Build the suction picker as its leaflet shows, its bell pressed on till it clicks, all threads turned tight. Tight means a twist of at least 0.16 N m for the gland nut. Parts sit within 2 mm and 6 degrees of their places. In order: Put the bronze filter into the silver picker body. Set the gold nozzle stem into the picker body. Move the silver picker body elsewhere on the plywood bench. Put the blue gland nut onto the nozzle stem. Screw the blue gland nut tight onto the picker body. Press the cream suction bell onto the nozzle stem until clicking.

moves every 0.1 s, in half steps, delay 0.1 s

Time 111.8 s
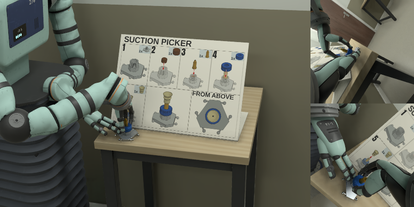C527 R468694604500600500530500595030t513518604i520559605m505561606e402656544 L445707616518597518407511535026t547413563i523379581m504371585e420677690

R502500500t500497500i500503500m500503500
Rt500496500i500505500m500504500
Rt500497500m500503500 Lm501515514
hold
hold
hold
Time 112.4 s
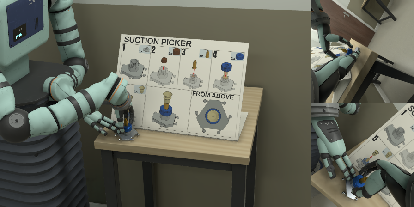C527 R467694604500600500530500595038t512514604i520564605m505565606e402656544 L445707616518597518407511535026t547413563i523379581m504371585e420677690

Rm501500500 Lm502515513
hold
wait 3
R504502498
R506502498
hold
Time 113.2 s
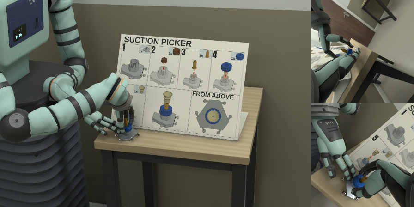C527 R468694604500600500530500595039t512513604i520565605m506565606e402656544 L445707616518597518407511535026t547413563i523379581m504371586e420677690

R502500498
hold
R502500500t500501500i500499500m500499500
R502498500t500503500m500498499
R502496500t501508500i499496500m500496499
Rt500503500i500498500m500498500
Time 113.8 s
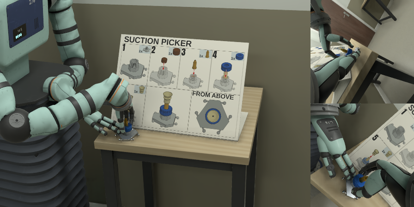C527 R468694604500600500530500595037t512514604i520564605m506565605e402656544 L445707616518597518407511535026t547413563i523379581m504371586e420677690

Rt500499500i500499500
Rt500501500i500497500
Rt500504500i500495500
Rt500504500i500495500
Rt500504500i500501500
Rt500504499i499497499m500497499
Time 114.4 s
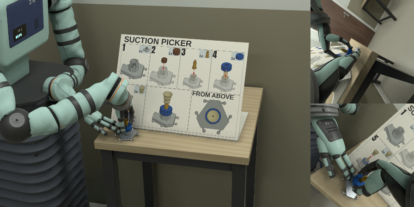C527 R468694604500600500530500595030t513519605i520560606m506563605e402656544 L445707616518597518407511535026t547413563i523379581m504371586e420677690

Rt501512497i499492498m499493498
Rt502519494i499487497m499489497
Rt501514496i499491498m499493498
R504498500500506500500i499491498m500493498
R502498500500526500500
R502498500500544500500
R502498500500552500500
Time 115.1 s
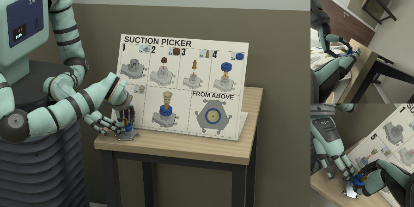C527 R468694604500600500539500592026t513521604i521559605m505561605e400657543 L445707616518597518407511535026t547413563i523379581m504371586e420677690

R502498500500554500500e467526514
R502498498500554500500
R504498498500550500500
R504498500500528500500
R502498500500508500500
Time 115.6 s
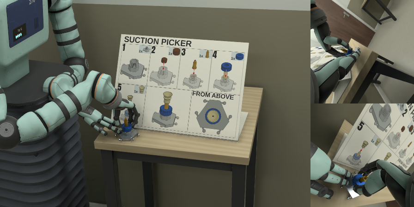C527 R468694604500600500578500562026t513521604i521559605m505560605e393663547 L445707616518597518407511535026t547413563i523379581m504371585e420677690

Rt501515496i498491498
hold
Li505529520
hold
Lm501514514
hold
Rt501510498i499494499m500496499
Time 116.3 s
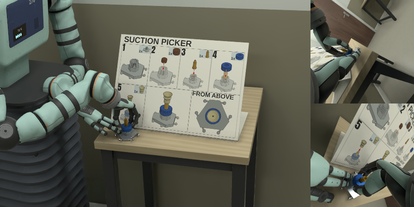C527 R468694604500600500581500559026t513521604i521559605m505560605e392664548 L445707616518597518407511535026t547413563i523379581m504371585e420677690

Rt500503500i500498500m500499500
Rt500499500i500501500m500501500
Rt500499500i500501500m500501500
Rt500498500i500502500m500502500
Rt500498500i500502500m500503500 Lm502514513
Rt500496500i500504500m500504500
Rm500502500
Ri499503500
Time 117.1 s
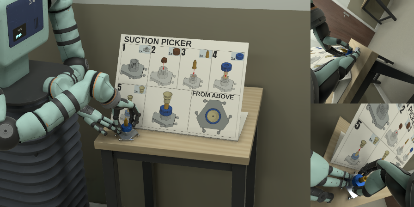C527 R468693604500600500581500559035t512516604i521563606m505565605e392664548 L445707616518597518407511535026t547413563i523379581m504371586e420677690

Rt500498500 Lm502514512
hold
Lm502513511
Lm502515512
hold
Lm502516513
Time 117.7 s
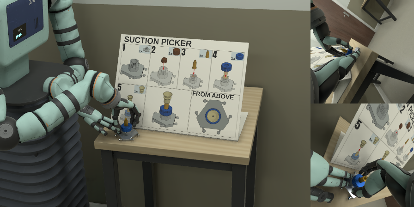C527 R468694604500600500581500559038t512514604i520565606m505565605e392664548 L445707616518597518407511535026t547413563i522379581m504371585e420677690

hold
hold
Lm502515513
hold
R502500498500496500500
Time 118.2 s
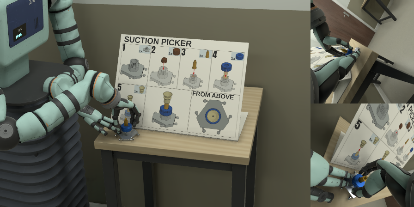C527 R468694604500600500581500559038t512514604i520565606m505565605e392664548 L445707616518597518407511535025t547413563i523379581m504372585e420677690

R502500500500468500500
R502500500500436500500e536468472 Lm502514513
R504500498500422502500
R504500498500420502500
R504496500502418500500e552466505 Lm502515514
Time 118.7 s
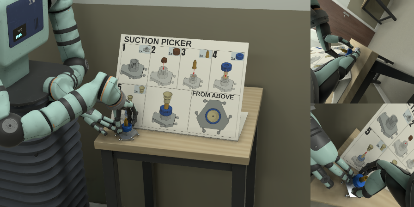C527 R468694604500600500551500586039t512514604i520565606m505565605e399658543 L445707616518597518407511535025t547413563i522379581m503371585e420677690

R502498500502418502500
R502498500500418502500
R504498500500422500500 Lm502514513
R504498500500450500500
R502498500500482502500i500499500
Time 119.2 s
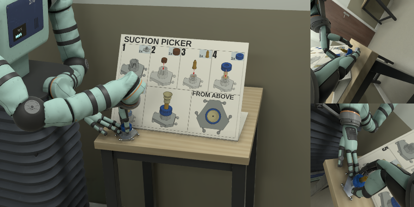C527 R468694604501600500476500597039t512514604i520566606m505565605e414648547 L445707616518597518407511535026t547413563i522379581m504371586e420677690

hold
hold
Rt500502500i501497500m500498500
Rt501504500
Rt500501500
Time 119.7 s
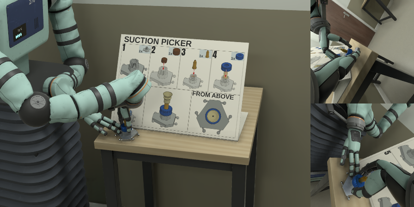C527 R468693604500600501469499595038t512514604i519565606m505565605e416647548 L445707616519597518407511535026t547413563i523379581m504371586e420677690

Rt500505500i500494500m500495500
Ri500494500
R502500500t500504500i500494500m500495500
Rt500501500i500499500m500501500
Rt501507499i499495499m500496499
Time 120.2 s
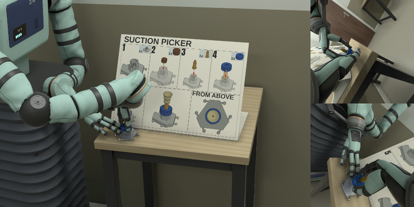C527 R468693604500600500469500595029t513518605i520559606m505560606e416647548 L445707616518597518407511535026t547413563i523379581m503371586e420677690

Rt501515496i499491497m500493497
Rt502522493i498488496m500489496
R502500500500502500500
R502500500500520500500i498488497m500489497
R502498500500542500500 Lm503514513
R502498498500552500500
R504500500500554500500m499488496e459526484
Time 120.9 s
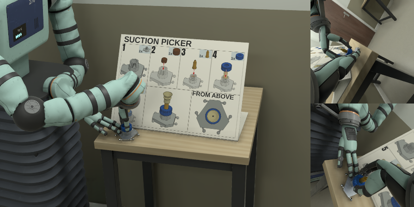C527 R468694604500600500489500599026t511520604i520558605m506560605e412649546 L445707616518597518407511535026t547413563i523379581m504371585e420677690

R504500500500554500500
R502498498500552500500
R502498498502534500500 Lm502515513
hold
R504500498500502500500
